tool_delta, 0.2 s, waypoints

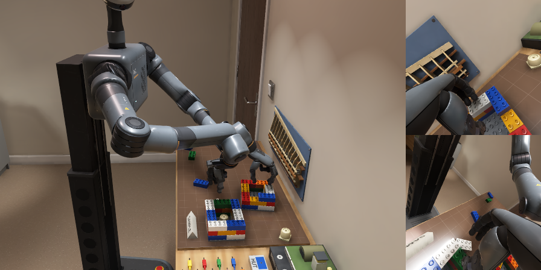R 60 671 1082, -1 100 0, -34 0 94, 42, tips 16 18 123, 26 76 125, 6 76 124, -13 40 67. L 248 709 1184, 1 100 -2, -100 1 7, 42, tips 17 -17 124, 26 -76 124, 6 -76 125, -13 -41 67. Base. Camera 825, 1 40 92, 100 -2 0

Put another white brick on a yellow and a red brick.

R498505500501502494499t500500500i500500500m500500501r500500500 L492503499500500504501t500500500i500500500m500500500r500500500 B500500500
